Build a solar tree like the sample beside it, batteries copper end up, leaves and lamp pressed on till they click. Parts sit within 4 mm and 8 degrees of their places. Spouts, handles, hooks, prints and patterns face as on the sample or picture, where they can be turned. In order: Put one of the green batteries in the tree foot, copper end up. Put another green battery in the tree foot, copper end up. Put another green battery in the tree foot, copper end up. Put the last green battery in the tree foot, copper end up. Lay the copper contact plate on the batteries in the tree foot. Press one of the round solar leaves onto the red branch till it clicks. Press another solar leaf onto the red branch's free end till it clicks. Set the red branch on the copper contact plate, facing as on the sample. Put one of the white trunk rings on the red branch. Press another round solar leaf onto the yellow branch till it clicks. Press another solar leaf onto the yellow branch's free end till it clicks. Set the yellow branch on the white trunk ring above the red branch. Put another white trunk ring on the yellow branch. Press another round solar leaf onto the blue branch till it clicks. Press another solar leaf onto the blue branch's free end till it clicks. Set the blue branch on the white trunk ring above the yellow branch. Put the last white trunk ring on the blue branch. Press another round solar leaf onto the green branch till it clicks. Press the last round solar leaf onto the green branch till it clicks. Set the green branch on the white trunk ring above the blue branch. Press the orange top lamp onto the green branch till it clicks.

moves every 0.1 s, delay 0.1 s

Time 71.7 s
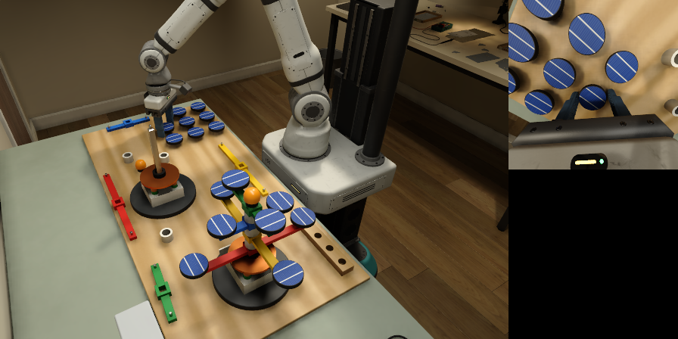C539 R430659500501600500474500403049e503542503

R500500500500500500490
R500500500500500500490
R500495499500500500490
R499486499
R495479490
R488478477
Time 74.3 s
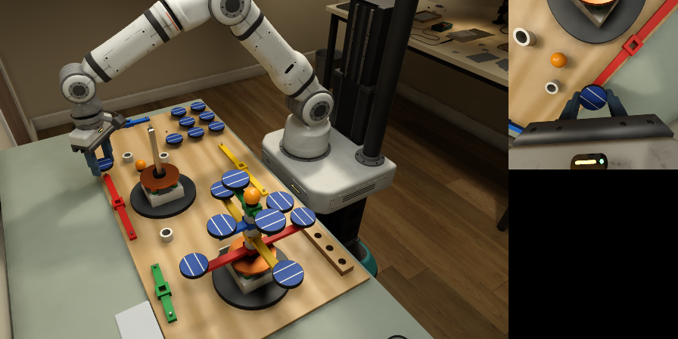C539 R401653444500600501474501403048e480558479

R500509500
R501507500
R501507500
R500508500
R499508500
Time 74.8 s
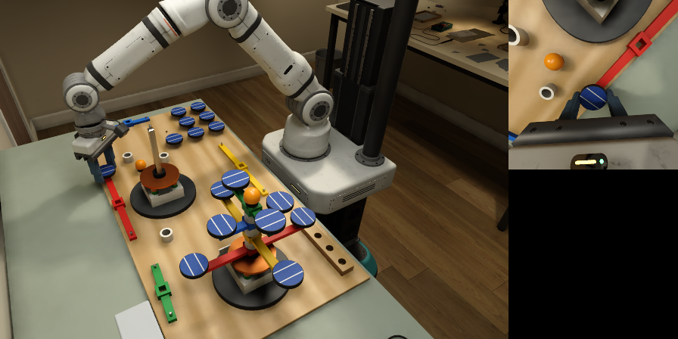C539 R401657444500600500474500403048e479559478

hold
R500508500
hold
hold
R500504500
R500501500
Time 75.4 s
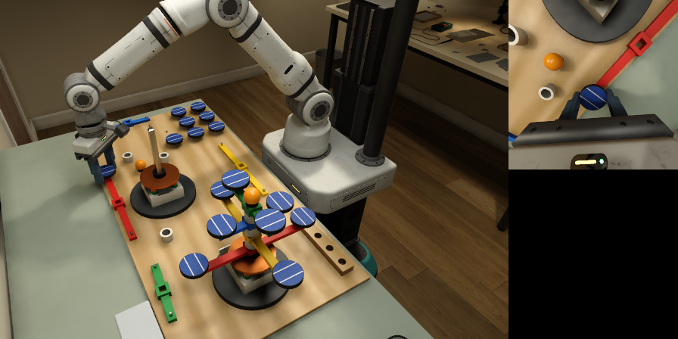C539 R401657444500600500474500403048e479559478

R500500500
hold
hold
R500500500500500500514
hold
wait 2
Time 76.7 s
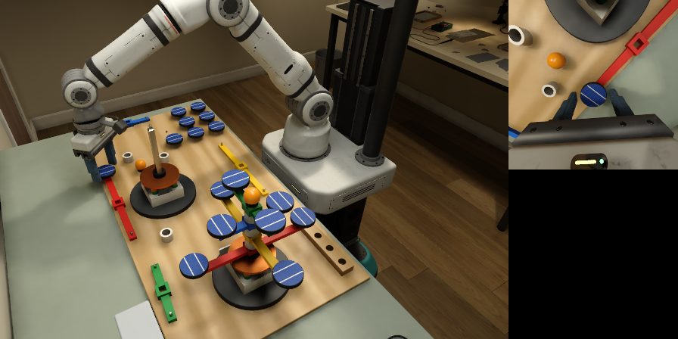C539 R402653445500600500474500403062e481557479

R529482531
R535489538
R538496540
R538500541501500500500
R538502541
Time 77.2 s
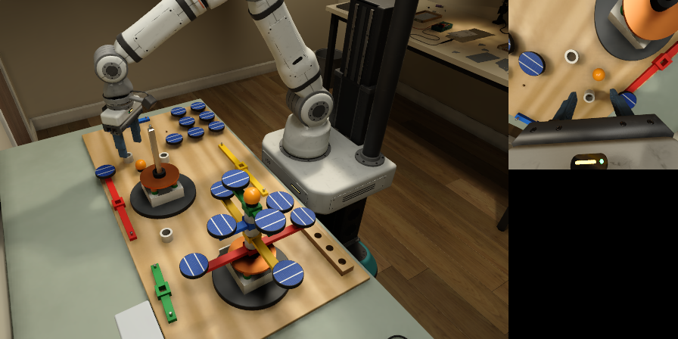C539 R419647464500600500474500403062e498545490

R538504541
R535506539
R531506533
R524507525
R517507518
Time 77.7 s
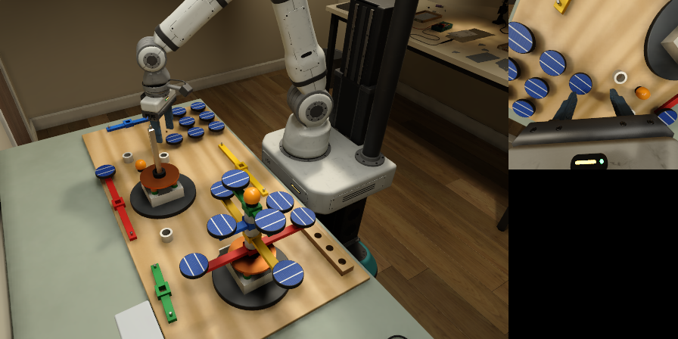C539 R436650482500600500474500403062e512539498

R510507512
hold
R501500501
hold
hold
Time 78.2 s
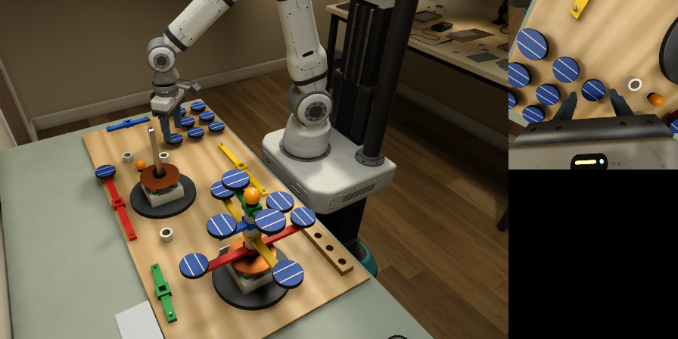C539 R439652485500600501474501403062e514539499

R500506500
R500513499
R500516499
R500514500
R500510501
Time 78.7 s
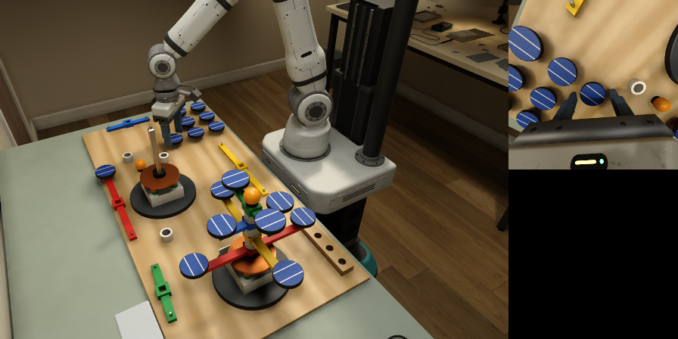C539 R439657484500600501474501403062e510540499

R500507500
hold
hold
hold
R500500500500500500460
R500500500500500500460
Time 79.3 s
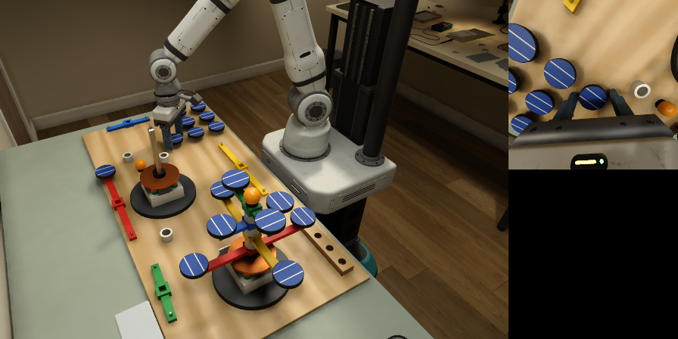C539 R439659484500600501474501403062e509540498

R500500500500500500460
R500500500500500500460
R500500500500500500460
R500499500500500500490
R500494500500500500490
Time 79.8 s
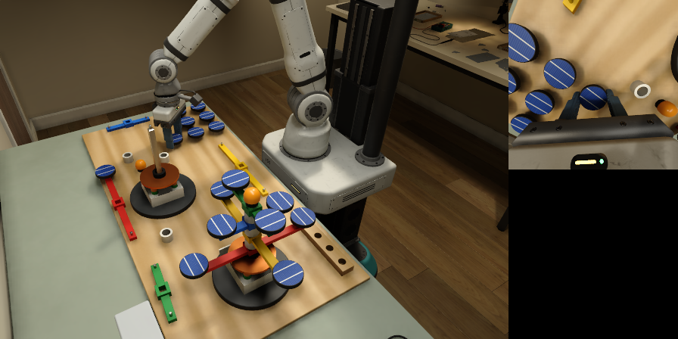C539 R439659484500600501474501403048e509540498

R499485500500500500490
R493475494
R482469486
R473470475
R468474467
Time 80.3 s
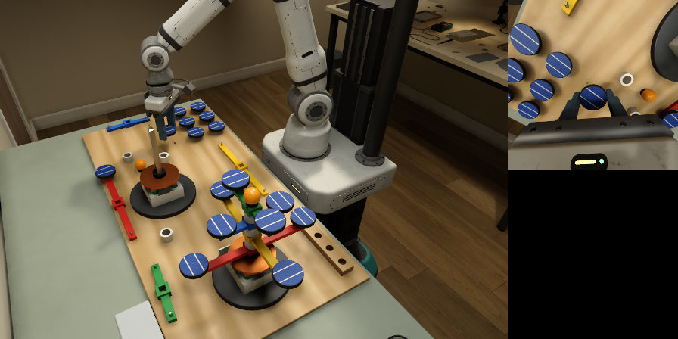C539 R432647479500600501474501403048e510540497

R468479460
R469483456
R473486453
R478489450
R484491448
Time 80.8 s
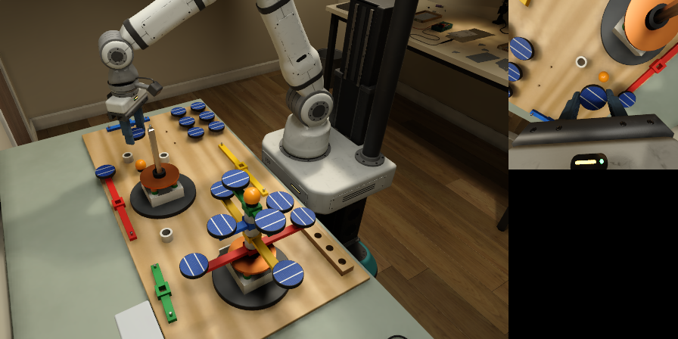C539 R418639456500600501474501403048e498545488

R489493446
R495496445
R502498444
R508501444
R514503446
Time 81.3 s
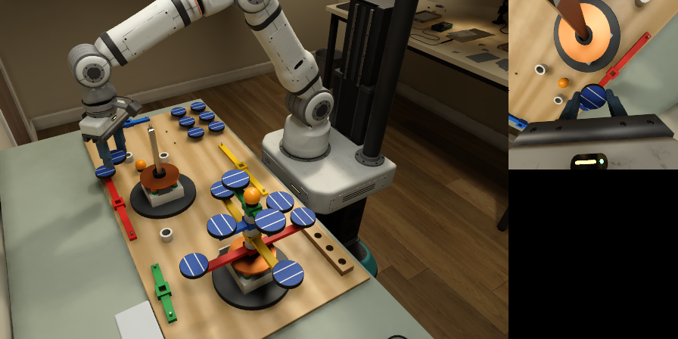C539 R416637427500600501474501403047e492552475

R518507448
R523511451
R524516457
R522520467
R517521478
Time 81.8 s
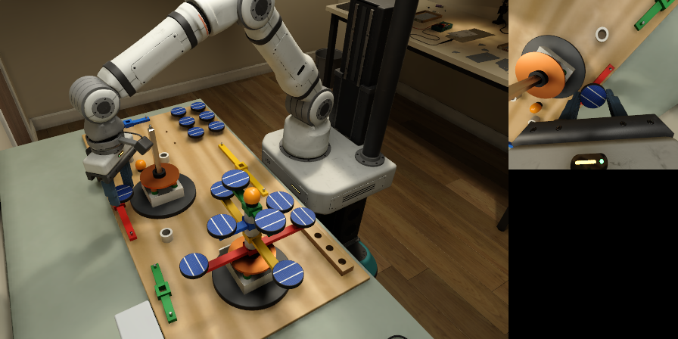C539 R427644404500600501474501403047e493556463

R510520488499500500500
R505515495
hold
hold
hold
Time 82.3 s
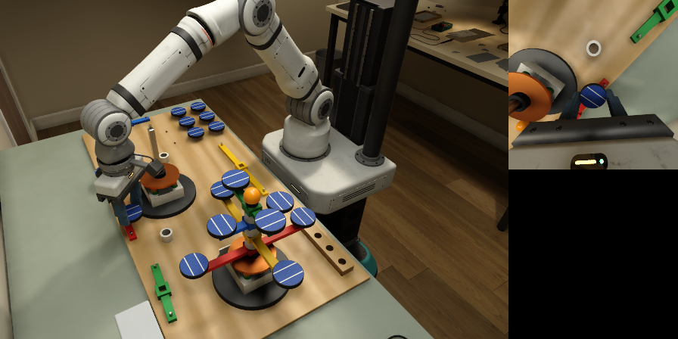C539 R430650401500600501474500403047e493557461

hold
R500501492
R500502484
R500503482
R500503487
R501504494
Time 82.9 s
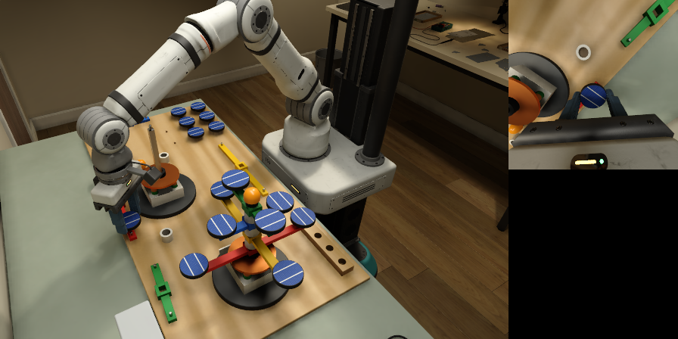C539 R430651395500600501474501403047e492560457

R501506498
R500507500
R500507500
R500507500
R500508500
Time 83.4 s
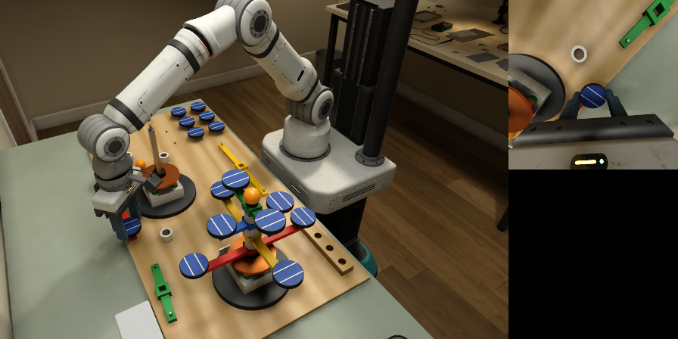C539 R430654394500600500474500403047e491561456

R500510500
R500509500
R500504501
R500500501
R500499501
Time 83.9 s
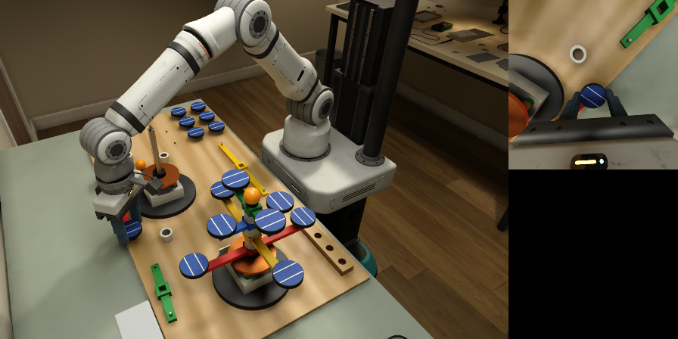C539 R430656394500600500474500403047e491562456

hold
hold
hold
R500499500500500500515
hold
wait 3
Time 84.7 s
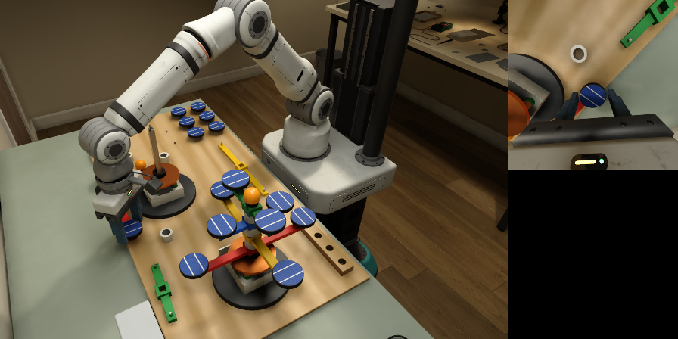C539 R430656394500600500474500403062e491562456

hold
R500495500500501500500
R500487500
R499479503500505499500
R495476510499510497500
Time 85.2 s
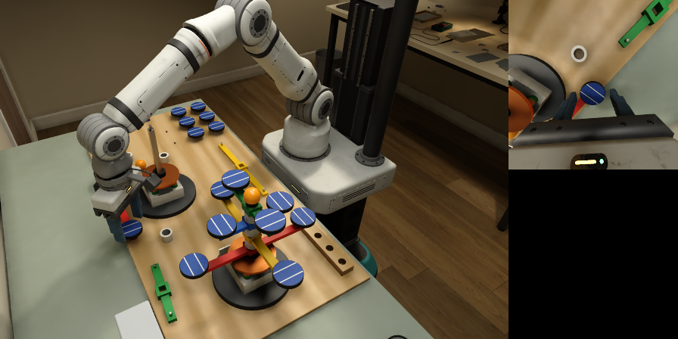C539 R430651394500600500471500404062e491561457

R491479518499515496500
R487484525498517496500
R485490527498518496500
R483493529498518496500
R483496529497518496500
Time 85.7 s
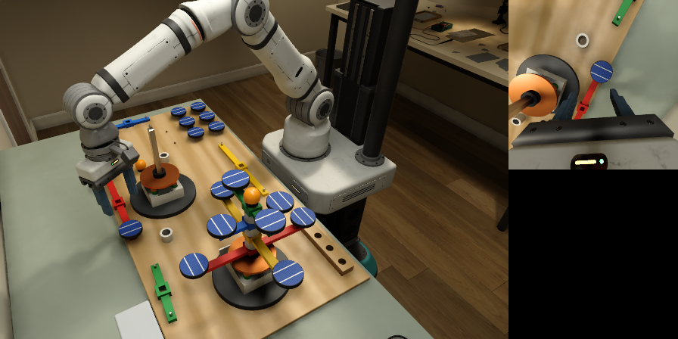C539 R423643406507600496444500417062e489558465

R483498529497518496500
R483501529497518496500
R483504529497518497500
R485508526497517498500
R488510521497515498500
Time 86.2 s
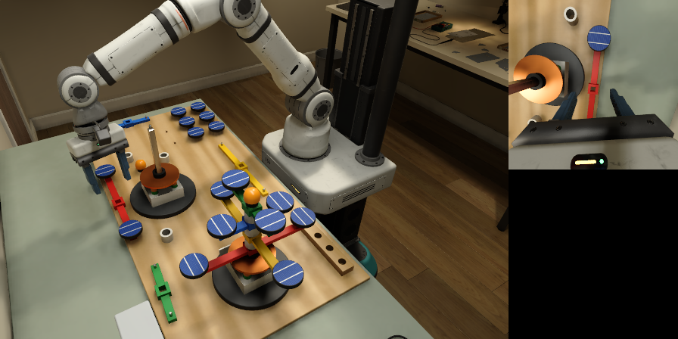C539 R414645421510599487421500439062e485556473

R491513514497511498500
R495512508498508498500
R498509504499506499500
hold
hold
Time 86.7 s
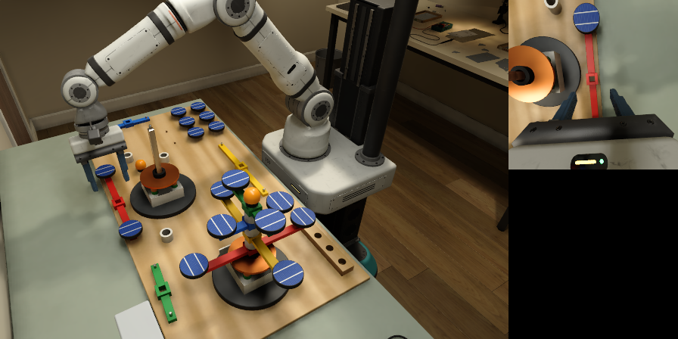C539 R412650425511598483413501451062e483557476

hold
R501500500500500500475
hold
R500500500
hold
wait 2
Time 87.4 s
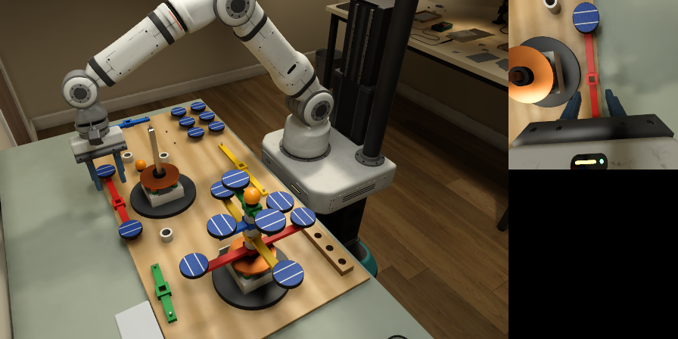C539 R412650425511598483413501451038e483557476

R501504500
R501513500500499501500
R501520500
R501521500
R500517500
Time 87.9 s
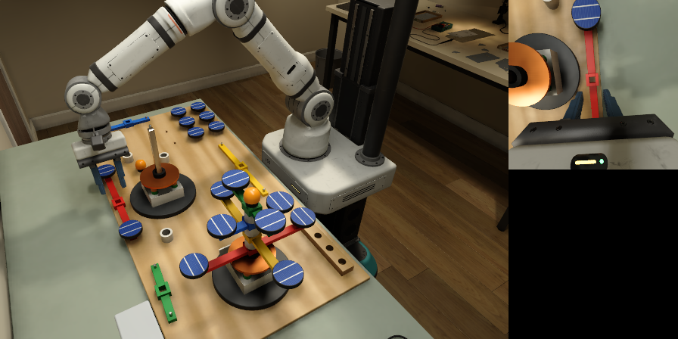C539 R412655425510598483413500450037e481558475

R500512500
R500506500
hold
hold
R500500500500500500462
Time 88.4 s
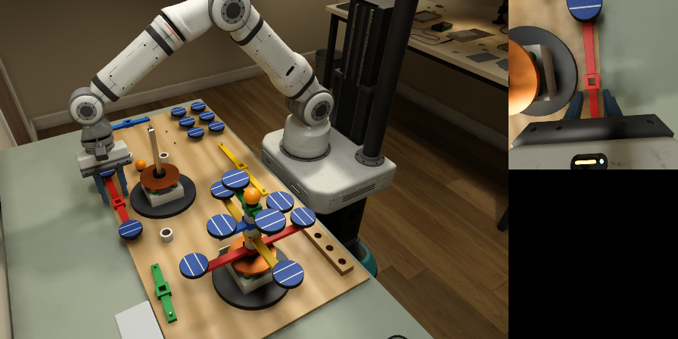C539 R412660425510598483413500450037e480559474

hold
hold
hold
hold
hold
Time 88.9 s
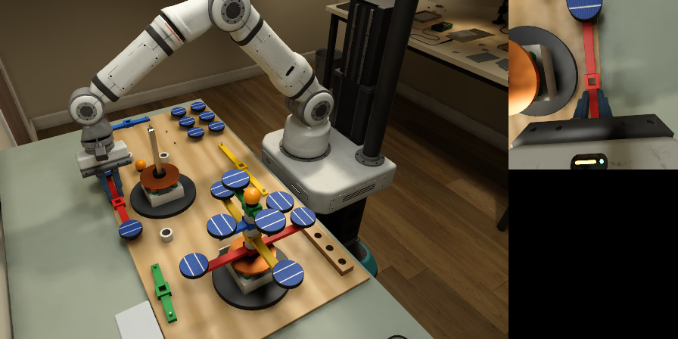C539 R412660425510598483414500450015e480560474

R500498501
R500493500500498500500
R501485500500495500500
R502479498500490500500
R503475497500485500500
R503473494500482500500
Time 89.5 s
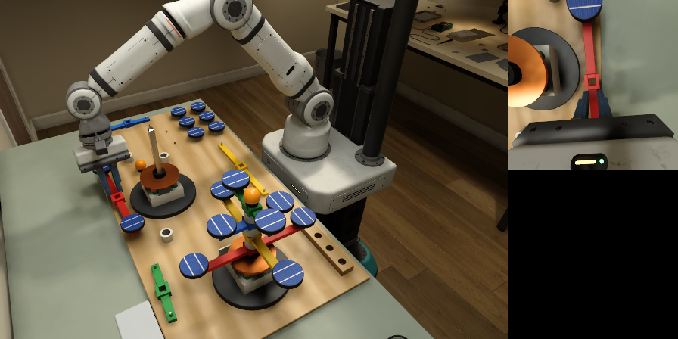C539 R413654425512598484419500441015e482558474

R505473492500481499500
R506473491500481499500
R506474491500481500500
R507474492500481500500
R508474492500480500500
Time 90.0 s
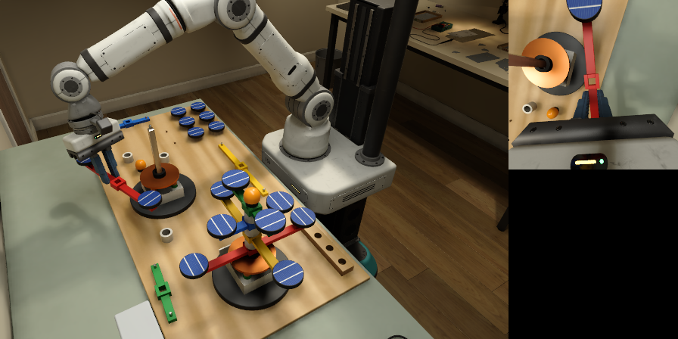C539 R415640421517598489443500418015e484558472

R509473492500481500500
R509473493500481500500
R510474494500481500500
R510474495500481499500
R511473496500481499500
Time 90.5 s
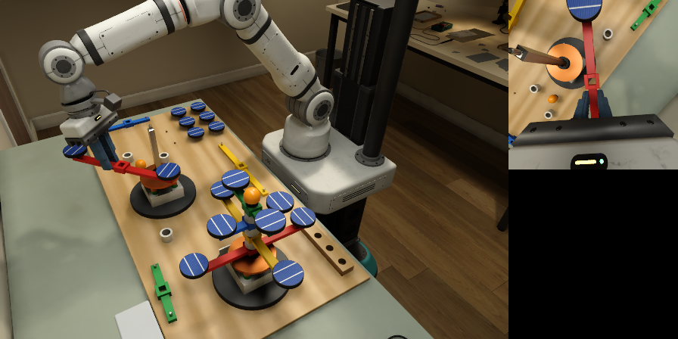C539 R420627417520598495475500403015e486557470

R512473498500480500500
R513474500500480500500
R513474502500481500500
R513475504500481500500
R514476507500481500500
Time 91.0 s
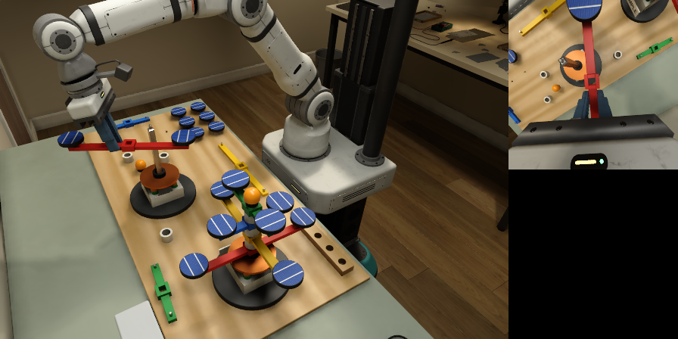C539 R426613417520598502510500400015e491554470

R515477510500481499500
R514479512500481499500
R513484513501483500500
R512490514501486500500
R509498510500489500500
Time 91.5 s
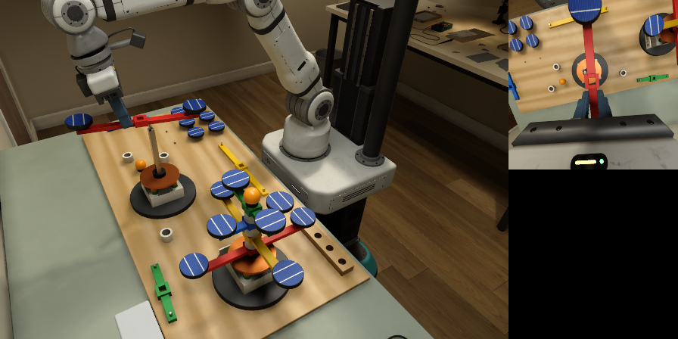C539 R433603422519598509541501409015e497550473

R505504506500492500500
R502504502
hold
hold
R500501501502500496500
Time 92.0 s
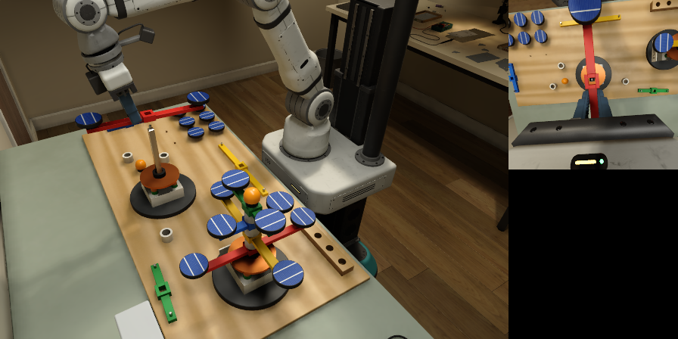C539 R435604424518598511550501413015e499548474

R500502501504500493500
R500503501505500492500
R501503501504500493500
R501504501
R500507500
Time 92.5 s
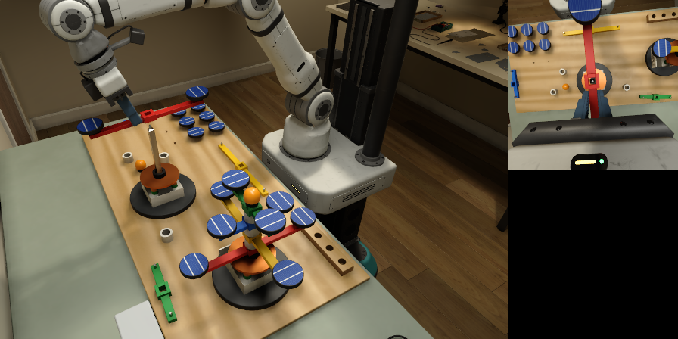C539 R435605425528594517550501413015e493553471

hold
hold
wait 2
R500501500
R500504501
R500505501
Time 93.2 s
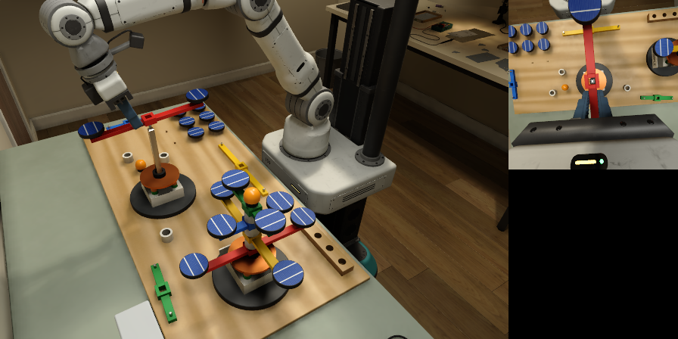C539 R435607425528594517550501413015e493552471

R500505500
R500506500
R500506500
R500506500
R500505500
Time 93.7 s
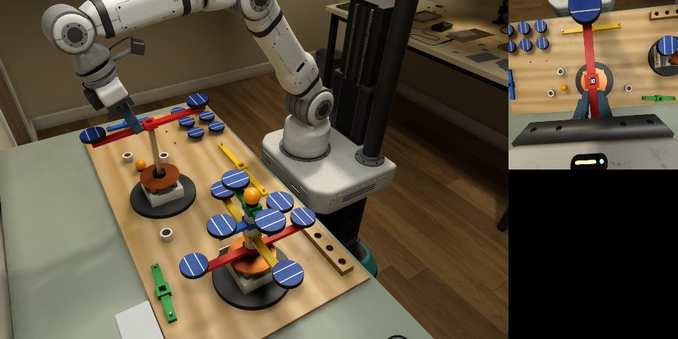C539 R435610425528594517550501413015e493552471

R500506500
R500506500
R500506500
R500504501
hold
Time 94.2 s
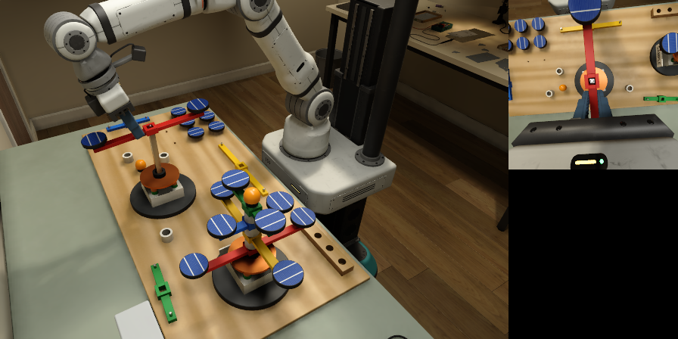C539 R435613425528594517550501413015e493553471

hold
R500509500
R501519500500499500500
R500529500
R500532500
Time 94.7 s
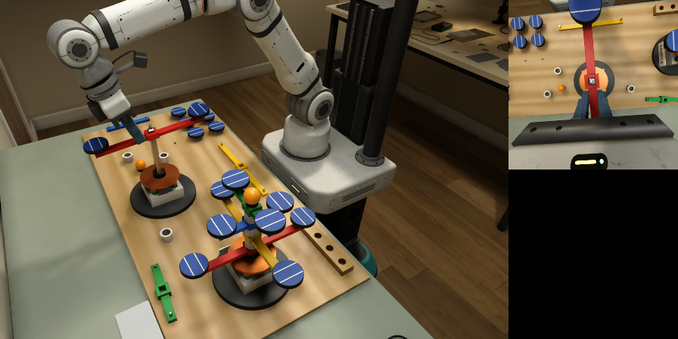C539 R435619425528594517550500414015e493553470

R500532500
R500529500
R500524500
R500520500
R500514500
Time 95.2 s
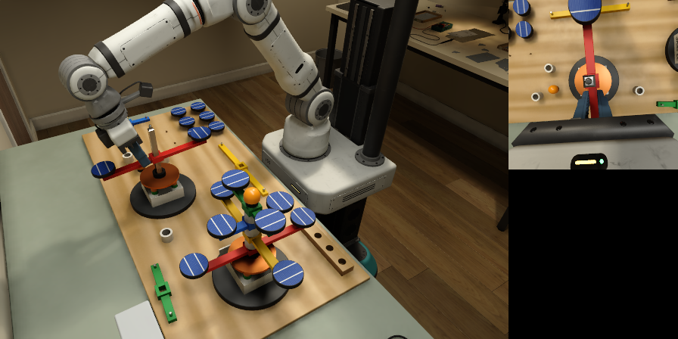C539 R435634425528594517550500414015e491555469

R500510500
R500505500
hold
hold
R500501500
R500503500
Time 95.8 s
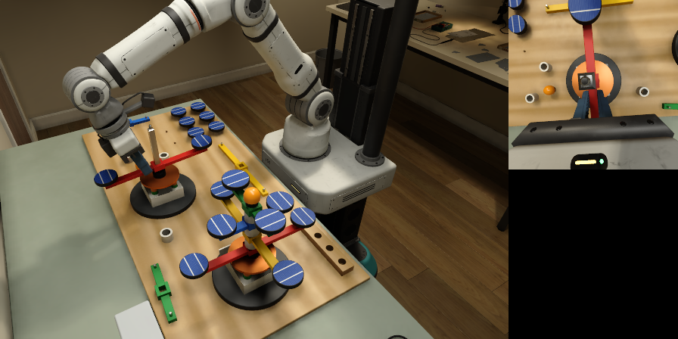C539 R435638425528594517550500414015e490555469

R500505500
R500506500
R500506500
R500505500
R500505500
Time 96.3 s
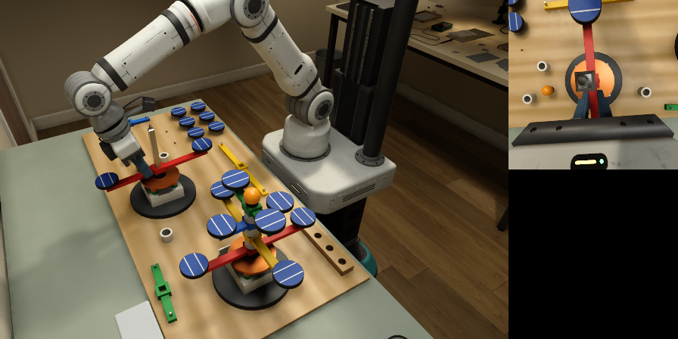C539 R435640425528594517550500414015e490556468

R500500500
hold
hold
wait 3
R500500500500500500524
hold
